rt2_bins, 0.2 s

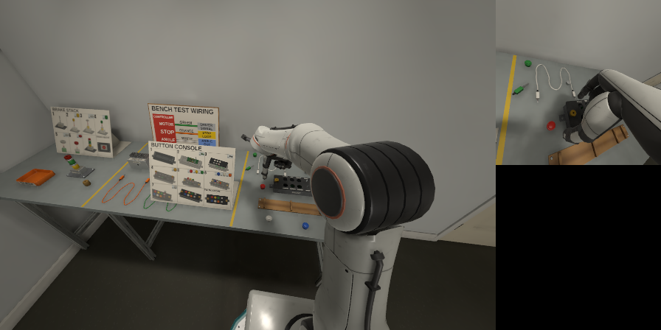R 672 136 992, 5 6 -100, 81 -59 0, 61, tips 22 8 177, 22 120 178, 8 62 106, -14 57 94, -30 55 84. Base. Head 8 41. Camera 25 169 1578, 75 11 -66, 14 -99 0

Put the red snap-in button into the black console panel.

0 126 136 125 131 122 155 164 128 132 128 128 122 128 128 128 128 128 128 128 128 128 128 128 128 128 128 128
